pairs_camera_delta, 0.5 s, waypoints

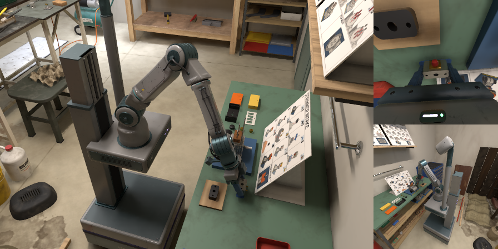R 217 245 1208, 40 77 49, 28 -62 74, 58. Base. Camera 987, 0 -77 -63

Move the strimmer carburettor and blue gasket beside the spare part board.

position x=+0 y=+9 z=+7 rotation rx=-0.1 ry=+0.2 rz=-0.1 grip=-5 | base forward=+0 left=+0 turn_left=+0.0
